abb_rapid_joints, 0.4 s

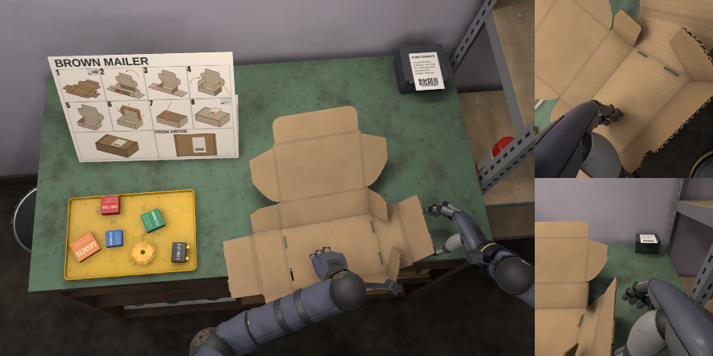R joints 29 69 -50 124 33 -38 89, 499 -207 96, 17 58 -79, 98 -21 6, 81, tips 15 -2 124, 21 94 125, 4 95 125, -12 95 122, -28 95 107. L joints 38 17 -62 116 21 -109 61, 411 30 31, -24 11 -96, -97 5 25, 96, tips 16 8 123, 21 -106 124, 4 -107 125, -13 -107 122, -28 -104 102. Torso joints 681. Base. Camera 213 201 1266, 36 -3 -93, -8 -100 0
T_ROB_R: MoveAbsJ [29.0,69.2,-50.3,123.7,33.1,-38.1,89.1], vmax, fine, tool0;
T_ROB_R: g_MoveTo 81.5;
T_ROB_R: Set_thumb [14.9,-1.6,124.3];
T_ROB_R: Set_index [21.2,94.5,125.3];
T_ROB_R: Set_middle [4.4,95.3,124.8];
T_ROB_R: Set_ring [-12.4,95.4,121.6];
T_ROB_R: Set_little [-27.9,95.3,106.9];
T_ROB_L: MoveAbsJ [37.8,17.3,-61.9,115.7,20.8,-109.3,61.2], vmax, fine, tool0;
T_ROB_L: g_MoveTo 96.0;
T_ROB_L: Set_thumb [15.7,8.3,123.3];
T_ROB_L: Set_index [20.8,-105.7,124.1];
T_ROB_L: Set_middle [4.1,-106.6,125.1];
T_ROB_L: Set_ring [-12.6,-106.7,121.8];
T_ROB_L: Set_little [-27.6,-103.9,102.3];
Set_torso [681.4];
Set_base [0.0,0.0,0.0];

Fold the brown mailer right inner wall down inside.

T_ROB_R: MoveAbsJ [42.0,59.8,-57.5,105.9,64.3,-35.5,66.2], vmax, fine, tool0;
T_ROB_R: g_MoveTo 96.0;
T_ROB_R: Set_thumb [16.3,-17.3,120.9];
T_ROB_R: Set_index [21.3,105.4,124.3];
T_ROB_R: Set_middle [4.4,106.6,124.9];
T_ROB_R: Set_ring [-12.5,106.9,121.8];
T_ROB_R: Set_little [-28.5,104.7,102.3];
T_ROB_L: MoveAbsJ [37.3,17.3,-61.4,114.4,22.8,-108.8,60.3], vmax, fine, tool0;
T_ROB_L: Set_thumb [15.5,10.2,123.3];
T_ROB_L: Set_index [20.8,-106.0,124.6];
T_ROB_L: Set_middle [7.1,-104.9,127.2];
T_ROB_L: Set_ring [-12.5,-106.7,121.8];
T_ROB_L: Set_little [-27.5,-103.9,102.3];
Set_base [0.1,0.0,0.0];
